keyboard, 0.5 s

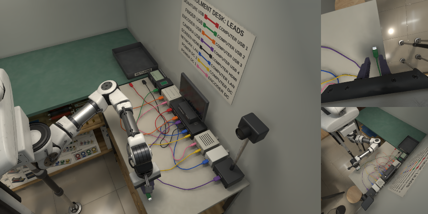R -46 922 362, 8 99 -15, -88 0 -47, 26. Base. Camera 976, 0 75 66, 100 -1 0

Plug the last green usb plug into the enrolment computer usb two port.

> s5 e1
